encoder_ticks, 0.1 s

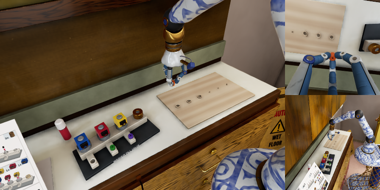R joints 15 26 -8 97 2 55 -65, 505 -180 142, 3 -4 -100, 74 67 -1, 12, tips 0 -14 146, 13 8 146, -12 7 146. Torso joints 587. Base. Camera 198 358 562, 53 -58 -62, -78 -61 -9
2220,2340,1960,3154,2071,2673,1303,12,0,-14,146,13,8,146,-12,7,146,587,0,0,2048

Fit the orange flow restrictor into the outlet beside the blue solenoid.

2176,2327,1994,3171,2061,2674,1297,0,0,-4,141,1,0,139,0,0,139,587,0,0,2048
